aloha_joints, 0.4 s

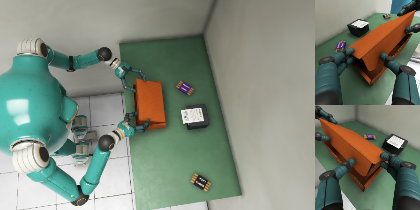R joints 29 33 -21 134 25 -62 96, 486 -75 934, 74 53 -42, 64 -74 19, 59, tips 0 -39 146, 12 37 147, -12 37 146. L joints 25 19 0 128 45 -72 62, 497 113 931, 66 -62 -44, -74 -65 -20, 59, tips 0 39 146, 12 -37 147, -12 -38 146. Torso joints 452. Base. Camera 450 -438 2116, 10 33 -94, 99 -16 5
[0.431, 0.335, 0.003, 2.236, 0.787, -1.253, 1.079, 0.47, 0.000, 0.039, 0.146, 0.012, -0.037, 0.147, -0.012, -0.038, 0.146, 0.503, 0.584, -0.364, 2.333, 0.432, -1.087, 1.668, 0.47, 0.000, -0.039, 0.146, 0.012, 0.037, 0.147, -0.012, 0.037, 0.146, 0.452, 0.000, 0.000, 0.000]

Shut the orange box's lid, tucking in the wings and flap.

[0.346, 0.313, -0.042, 2.246, 0.739, -1.132, 0.974, 0.35, 0.000, 0.038, 0.145, 0.012, -0.025, 0.146, -0.012, -0.029, 0.147, 0.424, 0.552, -0.415, 2.332, 0.291, -0.983, 1.617, 0.35, 0.000, -0.036, 0.146, 0.012, 0.037, 0.147, -0.012, 0.016, 0.142, 0.452, 0.000, 0.000, 0.000]
